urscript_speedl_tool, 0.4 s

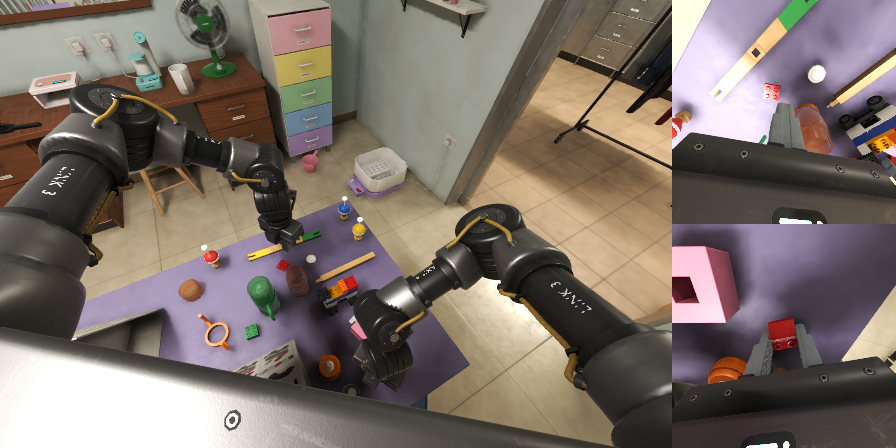R 93 733 100, 0 100 0, 84 0 -54, 31. L -142 639 404, 0 100 0, 87 0 -50, 0. Base. Camera 750, 0 80 60, 100 0 0

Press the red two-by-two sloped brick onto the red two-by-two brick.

speedl(in_tool([0.039, -0.052, -0.168, -0.01, 0.01, 0.19]), a=5) # right
rq_move(254) # right
speedl(in_tool([-0.019, -0.046, 0.098, 0.01, -0.01, -0.11]), a=5) # left
rq_move(139) # left
set_base([0.000, 0.000, 0.000])
